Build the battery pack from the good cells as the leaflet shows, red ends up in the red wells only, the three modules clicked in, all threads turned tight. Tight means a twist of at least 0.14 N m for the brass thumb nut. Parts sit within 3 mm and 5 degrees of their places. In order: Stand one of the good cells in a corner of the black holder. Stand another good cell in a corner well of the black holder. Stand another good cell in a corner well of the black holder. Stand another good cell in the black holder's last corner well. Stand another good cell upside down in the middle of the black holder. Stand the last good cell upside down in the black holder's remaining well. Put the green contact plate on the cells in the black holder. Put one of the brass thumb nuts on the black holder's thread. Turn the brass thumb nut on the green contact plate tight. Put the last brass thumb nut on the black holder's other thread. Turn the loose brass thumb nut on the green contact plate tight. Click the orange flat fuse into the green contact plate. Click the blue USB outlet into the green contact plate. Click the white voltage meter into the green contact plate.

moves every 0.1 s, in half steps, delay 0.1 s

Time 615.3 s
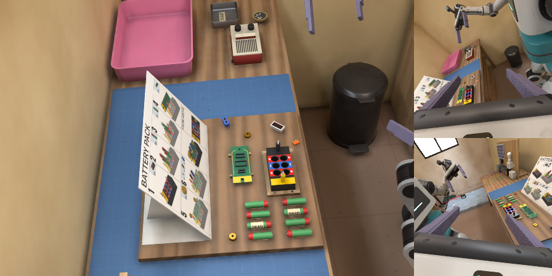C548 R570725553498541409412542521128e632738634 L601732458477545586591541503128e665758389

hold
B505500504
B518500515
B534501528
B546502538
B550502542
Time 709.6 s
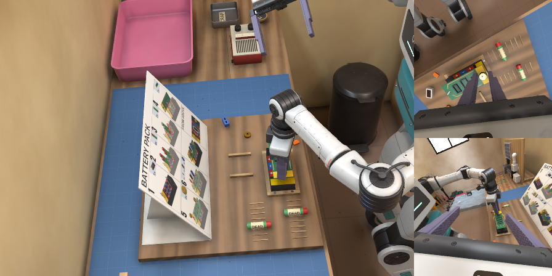C548 R535725536513541410409542506128e582738626 L527790476500600500479500402028e570726415

L500500500500384500500
L500500500500384500500
L500500500500384500500
L500500500500384500500
L500500500500384500500
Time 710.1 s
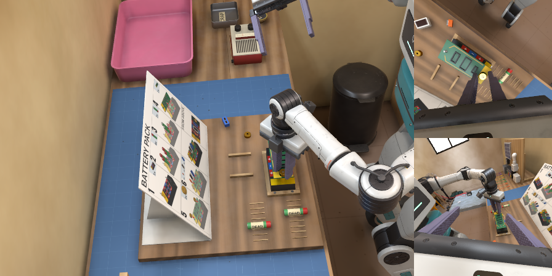C548 R535725536513541410409542506128e582738626 L527790476500600500578500438028e570727415

L500500500500384500500
L500500500500384500500
L500500500500384500500e500502500
L500500500501384502500
L500500500501384502500
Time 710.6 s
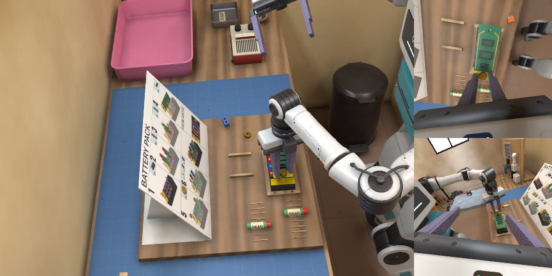C548 R535725536513541410409542506128e582738626 L527790476500600500591500542028e570729415

L500500500500384500500
L500500500500384500500
L500500500500384500500
L500500500500384500500
L500500500500384500500
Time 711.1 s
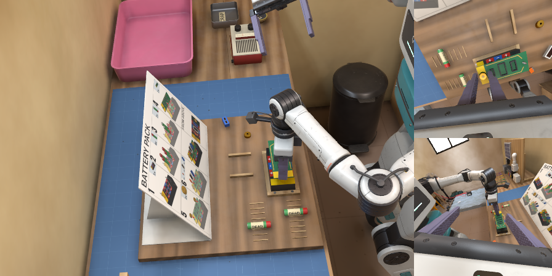C548 R535725536513541410409542506128e582738626 L527790476500600500503500600028e571731416

L500500500500384500500
L500500500500384500500
L500500500500384500500
L500500500500384500500
L500500500500384500500
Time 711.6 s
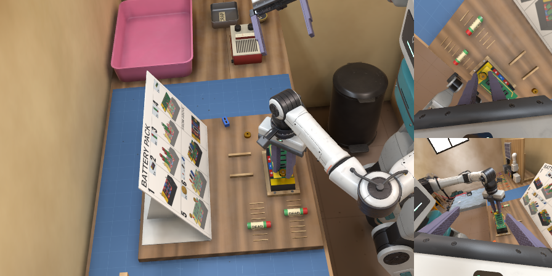C548 R535725536513541410409542506128e582738626 L527790476500600500412500547028e571734416

L500500500500384500500
L500500500500402500500
L500500500500448500500
hold
L500500500500498500500
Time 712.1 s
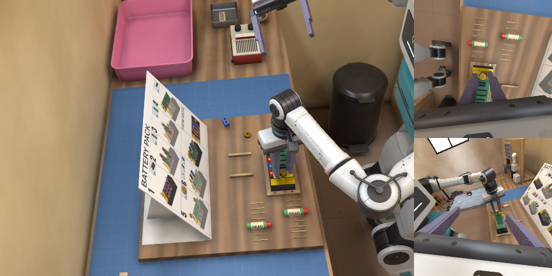C548 R535725536513541410409542506128e582738626 L527790476500600500404500471028e571737417

hold
hold
L500500500500502500472
hold
hold
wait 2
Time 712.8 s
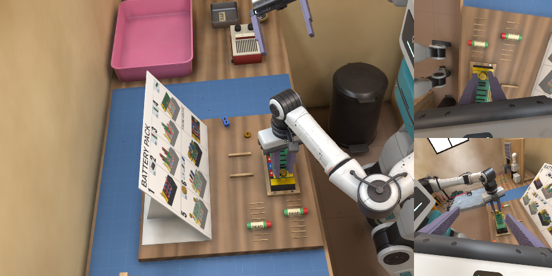C548 R535725536513541410409542506128e582738626 L527790476500600500404500471028e571737417

hold
L500500500500516500500
L500500500500558500500
L500500500500594500500
L500500500500608500500
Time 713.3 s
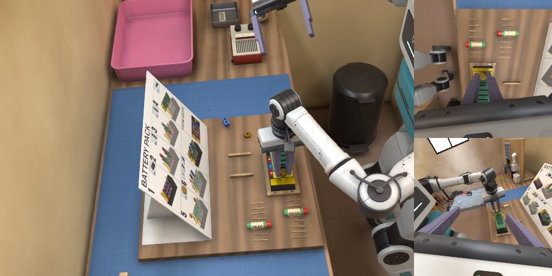C548 R535725536513541410409542506128e582738626 L527790476500600500400500491020e571737417

L500500500500610500500
L500500500500610500500
L500500500500610500500
L500500500500610500500
L502500499500608500500
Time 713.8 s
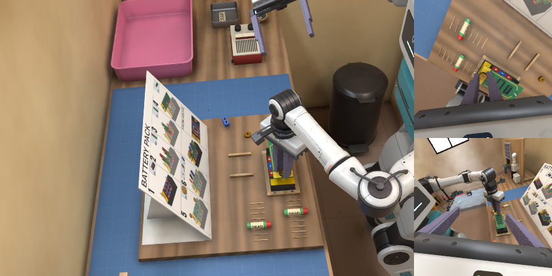C548 R535725536513541410409542506128e582738626 L527790476500600500442500581020e571734416

L502500499500608500500
L500500500500610500500
L500500500500610500500
L500500500500610500500
L500500500500610500500
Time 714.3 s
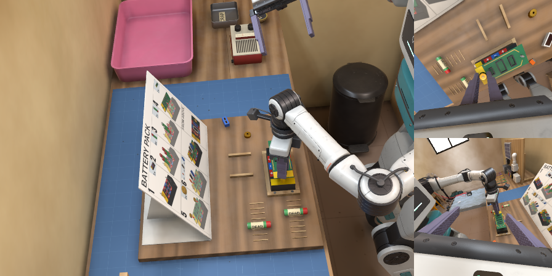C548 R535725536513541410409542506128e582738626 L527790477500600500541500591020e570731416

L500500500500608500500
L500500500500608500500
L500500500500610500500
L500500500500610500500
L500500500500610500500
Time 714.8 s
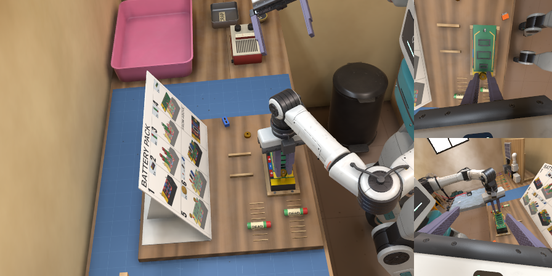C548 R535725536513541410409542506128e582738626 L527790477500600500599500511020e570729415

L500500500500610500500
L500500500500608500500
L500500500500608500500
L500500500500610500500
L500500500500610500500
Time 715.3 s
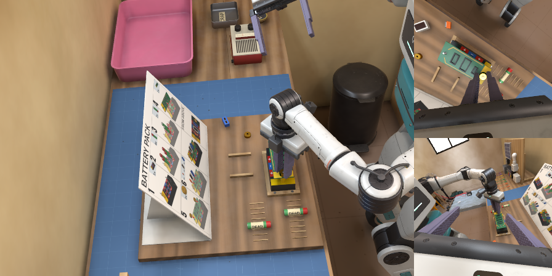C548 R535725536513541410409542506128e582738626 L527790477500600500560500420020e570727415

L498500501500610500500
L498500501500610500500
L500500500500592500500
L500500500500550500500
hold
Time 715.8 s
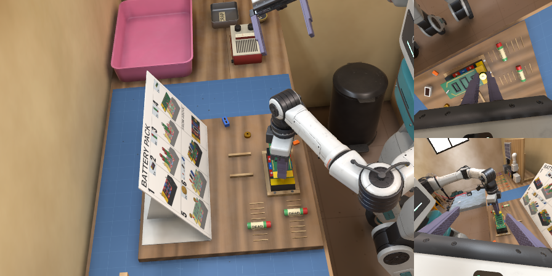C548 R535725536513541410409542506128e582738626 L527790477500600500466500406019e570726415

hold
hold
L500500500500544500500
L500500500500580500500
L500500500500558500500
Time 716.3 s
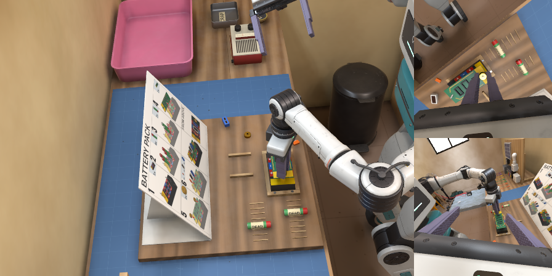C548 R535725536513541410409542506128e582738626 L527790477500600500449500414019e570725415

L500500500500522500500
hold
hold
R500500500500500500460 L500500500500504500510
R500500500500500500460
R500500500500500500460
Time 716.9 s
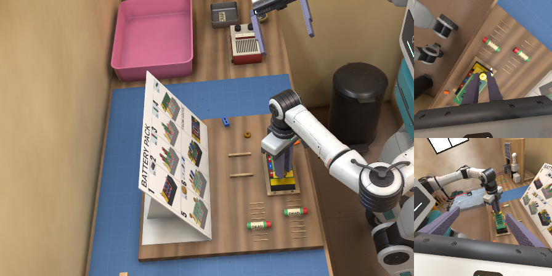C548 R535725536513541410409542506128e582738626 L527790477500600500429500429020e570725415

R500500500500500500460
R500500500500500500460
R500500500500500500460
R500500500500500500466
hold
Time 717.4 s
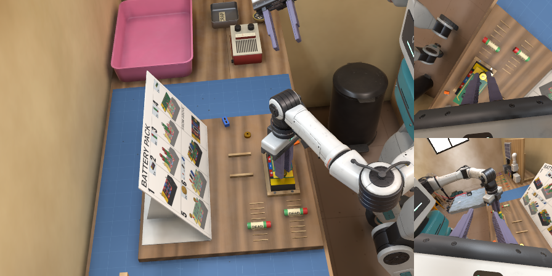C548 R535725536513541410409542506045e582738626 L527790477500600500429500429020e570725415

hold
hold
R497508499501502502500 L500496500
R491524496503504505500 L502490499500498500500
R480548494505506509500 L501482494503486501500
